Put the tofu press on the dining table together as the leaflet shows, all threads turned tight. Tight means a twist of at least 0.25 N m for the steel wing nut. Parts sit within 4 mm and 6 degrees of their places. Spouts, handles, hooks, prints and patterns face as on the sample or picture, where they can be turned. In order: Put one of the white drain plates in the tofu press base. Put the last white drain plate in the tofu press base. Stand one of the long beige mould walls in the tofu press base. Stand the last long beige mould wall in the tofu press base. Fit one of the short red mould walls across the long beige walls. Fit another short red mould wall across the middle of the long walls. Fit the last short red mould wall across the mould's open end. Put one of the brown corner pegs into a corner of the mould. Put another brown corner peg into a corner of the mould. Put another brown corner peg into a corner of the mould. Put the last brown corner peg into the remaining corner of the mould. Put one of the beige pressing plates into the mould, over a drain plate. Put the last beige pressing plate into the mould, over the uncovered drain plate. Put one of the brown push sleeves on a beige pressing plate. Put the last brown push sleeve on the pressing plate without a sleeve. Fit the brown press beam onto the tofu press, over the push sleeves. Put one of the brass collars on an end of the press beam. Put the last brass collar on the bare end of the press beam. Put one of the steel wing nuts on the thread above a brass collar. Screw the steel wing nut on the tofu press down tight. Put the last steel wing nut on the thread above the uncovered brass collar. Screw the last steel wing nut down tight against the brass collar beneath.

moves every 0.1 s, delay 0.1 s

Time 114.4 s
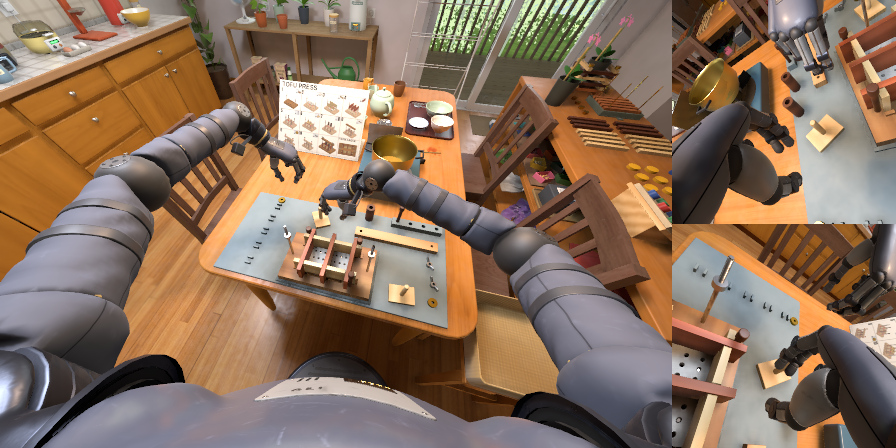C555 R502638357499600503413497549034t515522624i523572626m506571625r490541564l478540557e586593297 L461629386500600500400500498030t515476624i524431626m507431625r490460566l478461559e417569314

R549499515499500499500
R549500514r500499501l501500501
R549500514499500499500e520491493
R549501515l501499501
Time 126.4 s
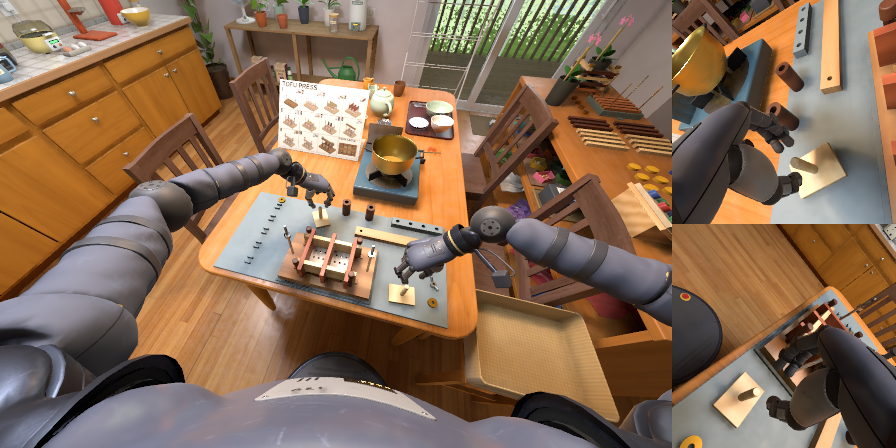C555 R551641306500600500401500489030t514524624i524570625m507569625r490540566l478540559e632577259 L486654380500600500404500472030t515476624i524431626m507431625r490460566l478461559e422581313

L500501499t500495500i500505500m500504500
L500505500i500506500
L499510500t500495500i500506500m500504500
L500512500t500495500i500506500m500504500
L500512500t500496500i500506500m500504500
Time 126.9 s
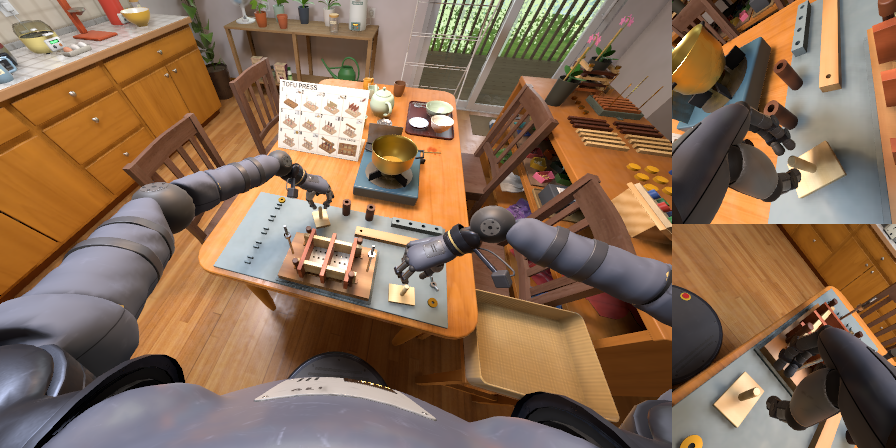C555 R551641306500600500401500489030t514524624i524570625m507569625r490540566l478540559e631577260 L486656380500600500404500472021t515471624i524436626m507434625r490460566l478461559e423582312

L500507499t500496500i500506500m500504500
L500502500t500495500i500506500m500505500
Lt500495500i500506500m500505501
Lt500500499i500502499m500505500
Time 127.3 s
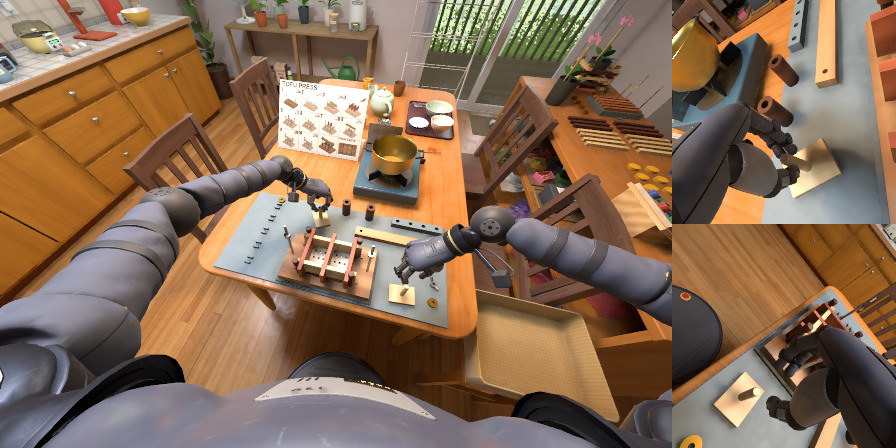C555 R551641306500600500401500489030t514524624i524570625m507569625r490540566l478540559e631577260 L486659380500600500404500472011t515467625i524443626m507439625r490460566l478461559e424584312

Lt500500499m500505500
Lt500494499i499505499m499502499
Lt501485496i499508498m499504498r500500498l501500499
Lt502481495i498509498m499505497r500500497l501500497
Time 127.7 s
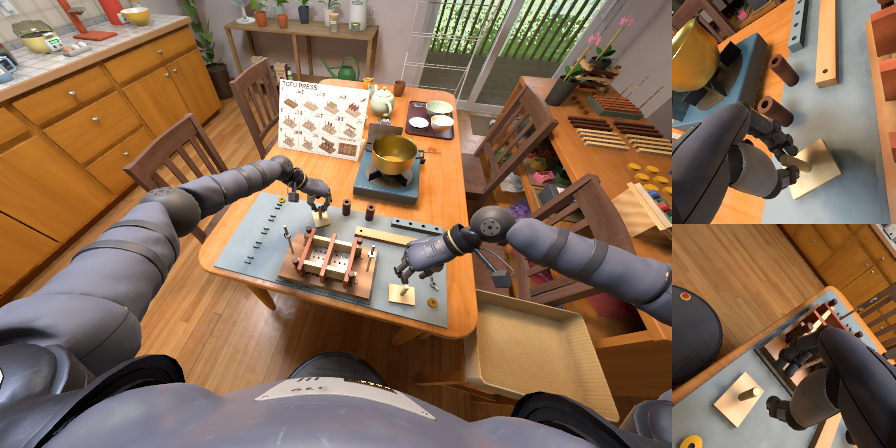C555 R551641306500600500401500489030t514524624i524570625m507569625r490540566l478540559e631577260 L486659380500600500404500472008t515467625i524445626m507444626r490460566l478461559e424584312

Li498509497m500506497
Lt502485495r500500497
Lm500507496r500500497l501500498
Ll501499498
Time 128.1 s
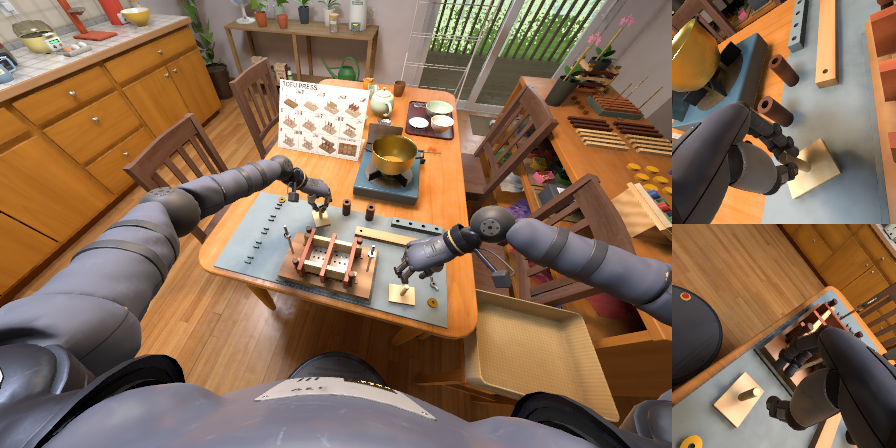C555 R551641306500600500401500489030t514524624i524570625m507569625r490540566l478540559e631577260 L486659380500600500404500472004t515464624i524446626m506443626r490460563l479461556e424584312

L500498499r500500497l500499498
L500486499
L499472499500501500500r500499497l500500498
L499458496500502500500
